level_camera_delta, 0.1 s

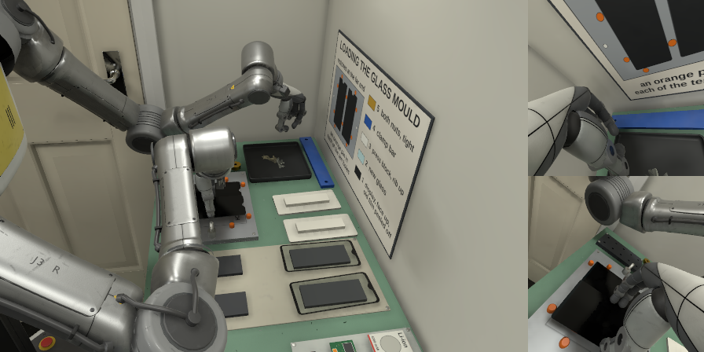R -112 574 693, 0 100 -2, -14 2 99, 54, tips 13 15 134, 25 84 135, 7 87 135, -11 46 60. L 83 525 956, 0 100 -1, -72 0 -69, 5, tips 17 -35 122, 19 -66 124, 7 -46 80, -11 -43 71. Base. Camera 611, 1 58 81, 100 -2 0

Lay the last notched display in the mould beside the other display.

R500508499500500500485t500508499i500498500m500495499r500499500 L500500500500500500499t500500500i500500500m500500500r500500499 B500500500
